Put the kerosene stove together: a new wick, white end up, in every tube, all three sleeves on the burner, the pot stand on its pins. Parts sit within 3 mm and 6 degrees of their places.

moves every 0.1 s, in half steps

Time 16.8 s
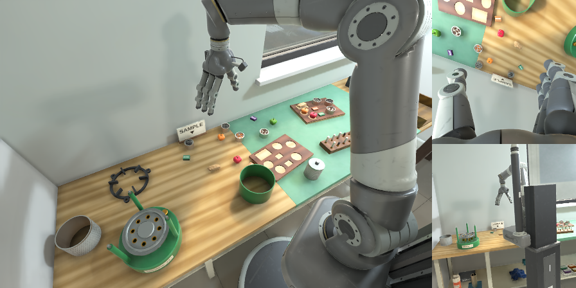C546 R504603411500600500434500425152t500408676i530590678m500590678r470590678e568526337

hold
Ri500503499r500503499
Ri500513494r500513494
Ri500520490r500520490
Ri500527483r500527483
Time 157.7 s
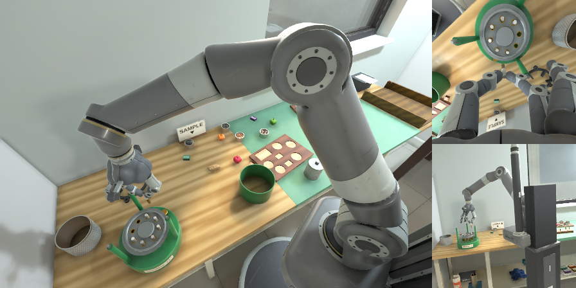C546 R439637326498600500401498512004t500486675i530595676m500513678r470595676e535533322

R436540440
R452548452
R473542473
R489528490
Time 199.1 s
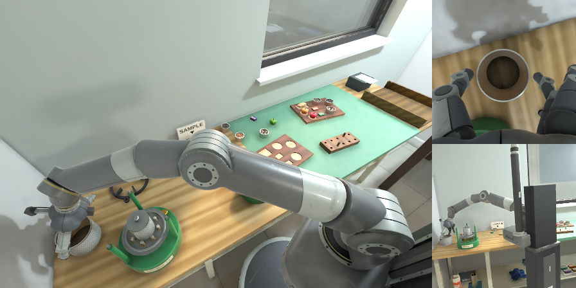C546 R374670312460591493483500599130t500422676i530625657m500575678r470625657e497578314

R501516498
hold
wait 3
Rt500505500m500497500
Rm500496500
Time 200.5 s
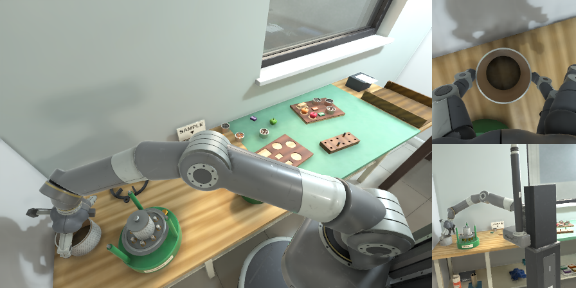C546 R374671311460591493483500599113t500430676i530625657m500566678r470625657e496579314

Rt500499500m500499500
Rt500505501i500498502m500489501r500498502
Rt500513501i500494505m500478500r500494505
Rt500520501i500493506m500471499r500493506
R502498501502500501500i500492506r500492506
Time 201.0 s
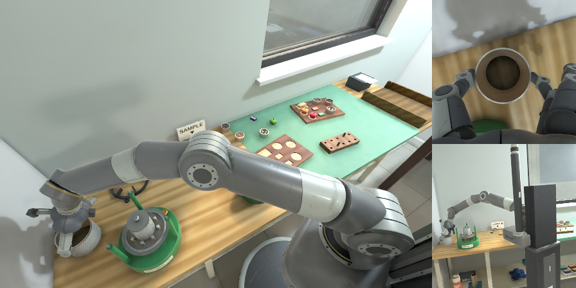C546 R374671311460591493483500599110t500430676i530619662m500563678r470619662e496579314

R502494501t500522500i500492506m500471498r500492506
R500480500502502501500i500492506r500492506
R500462500i500492505m500470498r500492505
R502438501i500492505r500492505
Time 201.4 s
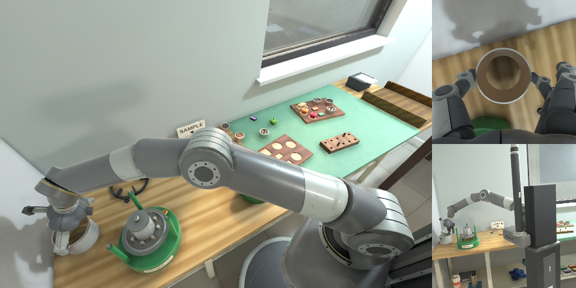C546 R374666311459591494484499599109t500431676i530609669m500564678r470609669e497576313

R504416502t500520500i500492505r500492505
R506398501i500492505r500492505
R512392499
R519390498501502498500
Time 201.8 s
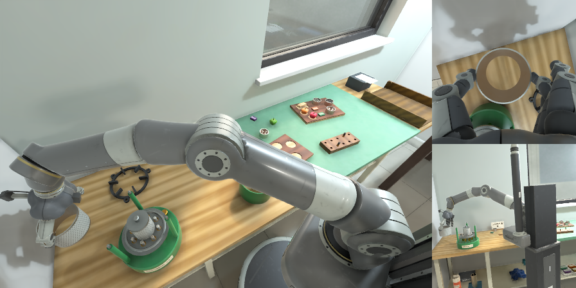C546 R376643312459591494484499599109t500431676i530600674m500564678r470600674e501567312

R527392500501504498500e530446497
R537396498500510500500
R549402500500514500500
R563412498499516497500
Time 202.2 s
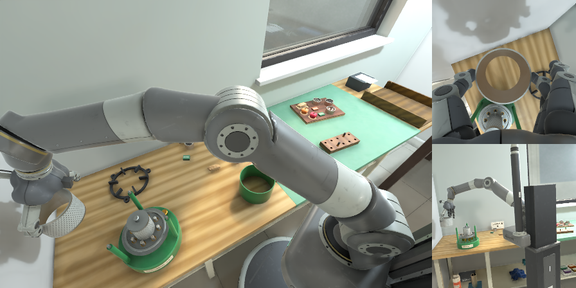C546 R385621311458591498492499600109t500431675i530600675m500564678r470600675e511552310

R577424498499516497500
R592446498501516498500
R605464500501518498500
R610484498501518498500
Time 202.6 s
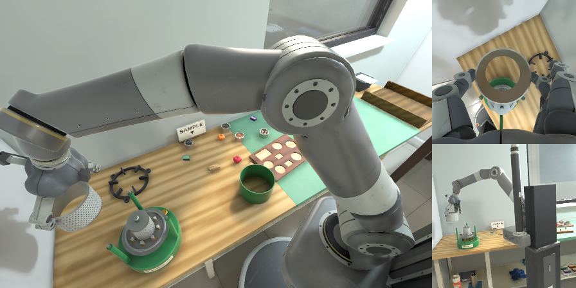C546 R406610311458591503506499600109t500431675i530600675m500564678r470600675e529534307

R610498498501516498500
R611506496499514497500
R608510497499512497500
R598520499501508498500
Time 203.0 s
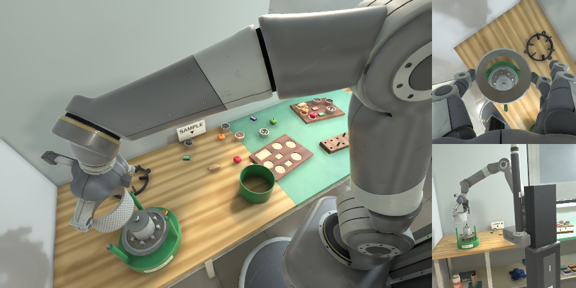C546 R429612311459591508516499599109t500431675i530600675m500564678r470600675e550522302

R583528498
R554528500
R524524501499500497500
R506514501
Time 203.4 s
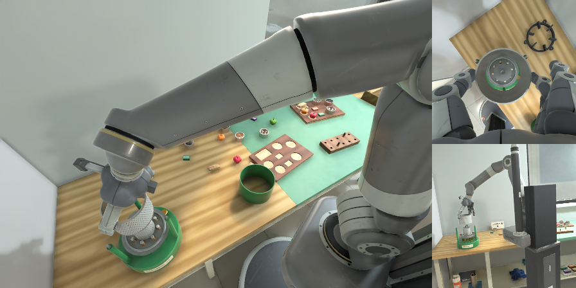C546 R439618311459591508516499599109t500431675i530600675m500564678r470600675e559518300

R501506498
hold
hold
hold
R500516500
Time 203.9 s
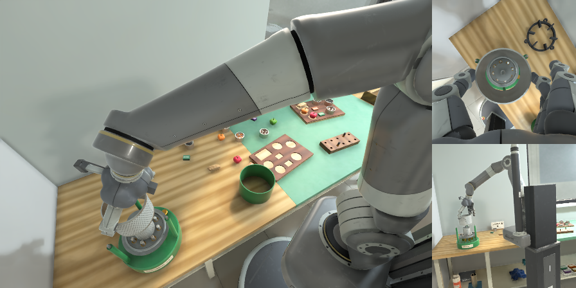C546 R439618310460591508516499599109t500431675i530600675m500564678r470600675e559518300

R500536500
R500560500
R500578500
R500584500
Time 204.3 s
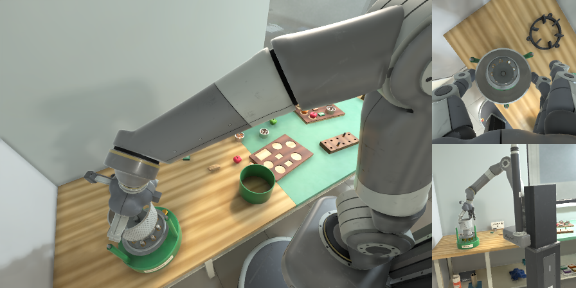C546 R439630310460591508516499599109t500431675i530600675m500564678r470600675e554520301

R500580500
R502562501
R502542501
R502524501
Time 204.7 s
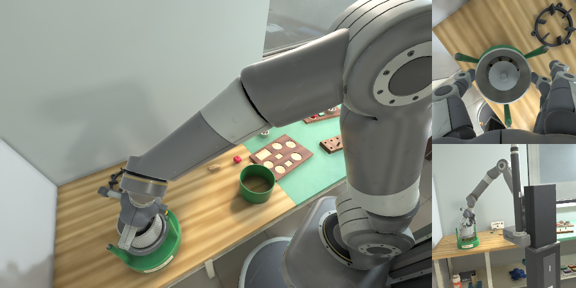C546 R439644310460591508516499599109t500431675i530600675m500564678r470600675e547523302

R502516501
R500508500
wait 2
Rt500510501m500484500
R502502501t500499500m500500501
R502500501t500498500m500501500
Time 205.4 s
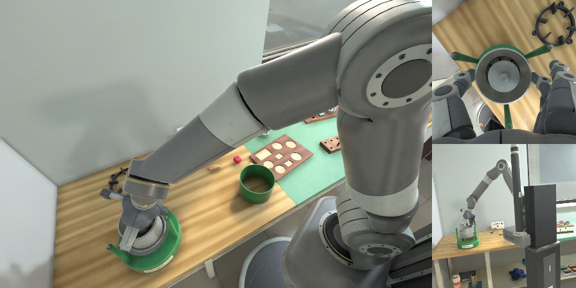C546 R439646310460591508516499599111t500431675i530600675m500565678r470600675e546523302

R500498500t500498500m500502500
R500496500t500497501m500503500
R500494500t500490501i500507496m500512500r500507496
R502480501t500483502i500514491m500520500r500514491
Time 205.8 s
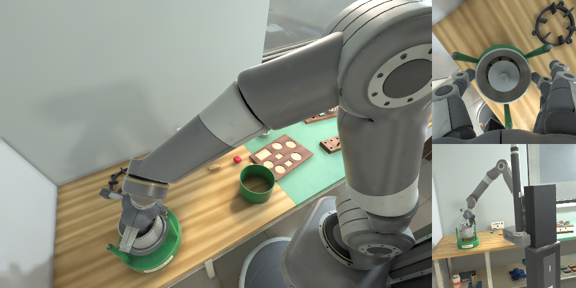C546 R439646310460591508516499599122t500426676i530601674m500571678r470601674e546523302

R503462504t500485501i500518487m500519500r500518487
R510444512i500516488r500516488
R521434526t500495499i500512491r500512491
R542446550i500507494r500507494
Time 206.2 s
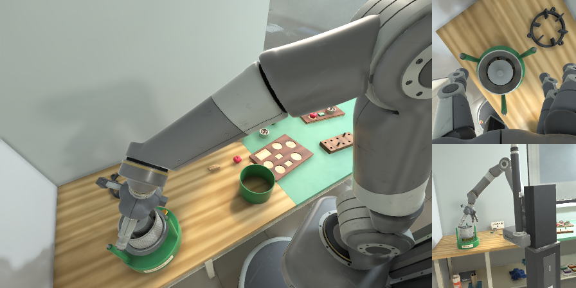C546 R442634313460591508516499599152t500410677i530621660m500590678r470621660e554520302

R564466569499500497500i500503497r500503497
R573482578496500494500
R575488575496500489500
R577492571497502488500i500503497r500503497
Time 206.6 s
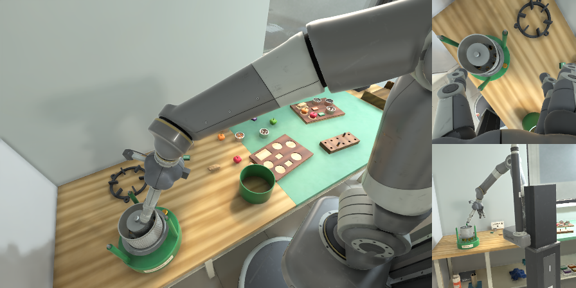C546 R457629329463593506516500599152t500409676i530619662m500590678r470619662e566517303

R582494569498502486500i500503497r500503497
R586494566497500483500i500503497r500503497
R587498563497500483500i500503497r500503497
R590500557497502483500
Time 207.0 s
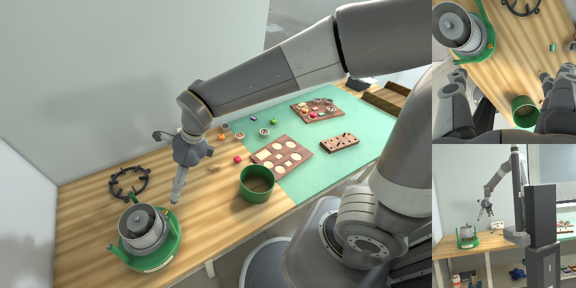C546 R476628343473596504517500599152t500409676i530616664m500590678r470616664e573516302

R593500552497502483500i500505496r500505496
R594502548497500483500
R595506547499500484500i500506495r500506495
R598514541500500482500i500505496r500505496
